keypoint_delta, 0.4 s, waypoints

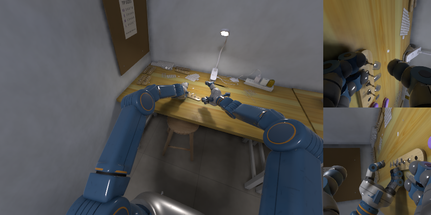R 282 504 646, -35 21 91, 8 98 -19, 84, tips 0 -54 116, 15 53 117, -15 53 118. L 165 573 742, 40 56 73, 27 -83 49, 28, tips 0 26 116, 15 -24 117, -15 -24 117. Camera 618, 0 71 71, 100 0 0

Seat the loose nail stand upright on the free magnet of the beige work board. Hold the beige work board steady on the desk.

R499501501501496502501505500t500500500i500501500m500501500 L499502501504497501500504497t500500500i500500500m500492502
